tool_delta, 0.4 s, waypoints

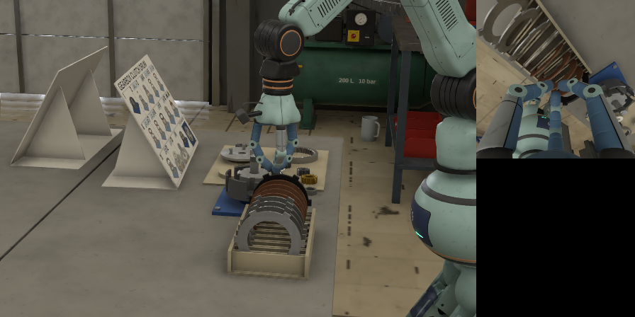R 80 476 1520, 0 100 1, -17 -1 98, 10, tips 0 -13 145, 11 7 145, -12 7 145. Base. Camera 644, 0 29 96, 100 -1 0

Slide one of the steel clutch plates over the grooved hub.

R541361516501501536504t500497502i502501502m499501502 B500500500
